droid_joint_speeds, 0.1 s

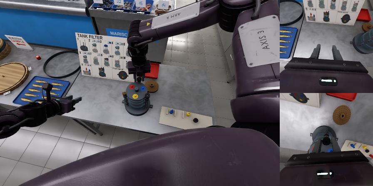R joints 110 23 -128 91 -60 17 -12, 520 -136 188, 0 0 -100, -19 -98 0, 33. L joints 92 78 -122 124 -16 -21 -92, 496 217 187, 63 -33 -70, -47 -88 1, 40. Torso joints 877. Base. Head -17 58. Camera 122 -18 713, 50 -15 -85, -29 -96 0

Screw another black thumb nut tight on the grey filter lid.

[0.00, 0.00, 0.00, 0.00, 0.00, 0.00, 0.00, 0.84, 0.00, 0.00, 0.00, 0.00, 0.00, 0.00, 0.00, 0.64, 0.000, 0.000, 0.000, 0.00, 0.00, 0.00]
